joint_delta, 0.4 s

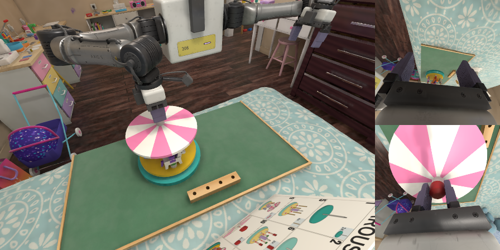R joints 107 56 -102 102 100 -90 135, 517 -316 231, 0 0 -100, 100 1 0, 30. L joints 86 69 -64 118 108 -99 -35, 419 321 290, 1 -24 -97, 100 4 0, 94. Torso joints 165. Base. Camera 926 -345 542, -70 20 -68, 36 93 -9

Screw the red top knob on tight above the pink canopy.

R499502501499501499776489 L500500500500500500501500
